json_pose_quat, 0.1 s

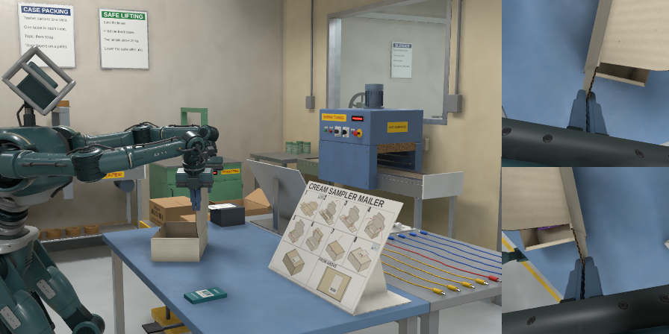R 613 -164 992, 0 25 -97, 100 1 0, 2. L 613 152 992, 0 -26 -97, -100 0 0, 2. Base. Camera 841 -1835 1327, -3 99 -13, 100 3 -1
{"right": {"position": [0.613, -0.164, 0.992], "rotation": [0.091, -0.698, -0.704, -0.089], "gripper": 0.002}, "left": {"position": [0.613, 0.152, 0.992], "rotation": [0.093, 0.701, -0.702, 0.091], "gripper": 0.002}, "base": [0.000, 0.000, 0.000]}

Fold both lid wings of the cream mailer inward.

{"right": {"position": [0.610, -0.163, 0.992], "rotation": [0.088, -0.723, -0.679, -0.092], "gripper": 0.004}, "left": {"position": [0.610, 0.151, 0.992], "rotation": [0.089, 0.725, -0.677, 0.094]}}
